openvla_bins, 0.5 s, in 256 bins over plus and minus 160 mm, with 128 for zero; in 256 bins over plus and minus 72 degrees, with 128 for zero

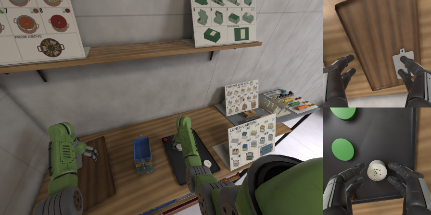R 134 287 897, 0 77 64, -99 10 -13, 51, tips 19 -34 147, 18 34 147, -18 34 146, -18 -34 146. L -454 302 707, 0 76 65, -98 11 -13, 106, tips 18 61 146, 18 -61 146, -18 -61 147, -18 61 147. Base. Camera 1688, 0 -76 -65

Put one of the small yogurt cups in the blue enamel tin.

128 130 130 128 128 128 88 128 132 128 128 124 128 128 124 128 128 132 128 128 128 128 128 128 128 215 128 128 128 128 128 128 128 128 128 128 128 128 128 128 128
